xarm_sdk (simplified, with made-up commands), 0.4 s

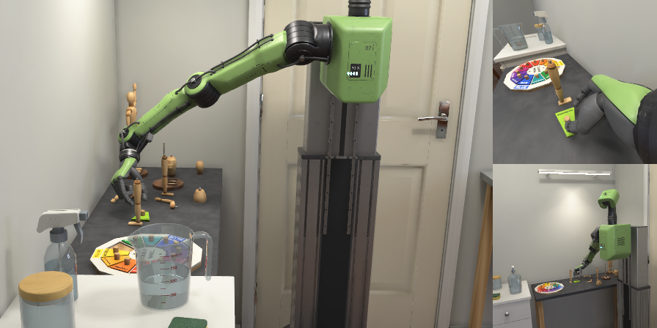R 95 -649 55, 36 48 -80, 76 -65 -5, 21, tips 15 21 124, 15 73 126, 6 43 74, -10 40 66. Base. Camera 1864 -405 651, -96 5 -26, 4 100 2
arm.set_servo_cartesian([95.1, -649.2, 54.6, -176.5, -36.7, 47.6])
arm.set_gripper_position(190)
arm.move_thumb(15.3, 21.5, 124.1)
arm.move_index(14.8, 72.7, 125.7)
arm.move_middle(6.5, 43.2, 73.9)
arm.move_ring(-9.8, 40.4, 65.6)
base.move(0.0, 0.0, 0.0)

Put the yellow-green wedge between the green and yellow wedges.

arm.set_servo_cartesian([96.3, -648.5, 52.9, -176.7, -36.6, 47.7])
arm.set_gripper_position(156)
arm.move_thumb(15.3, 24.5, 125.1)
arm.move_index(14.8, 66.7, 125.7)
arm.move_middle(6.4, 43.5, 73.4)
arm.move_ring(-9.8, 40.2, 65.5)
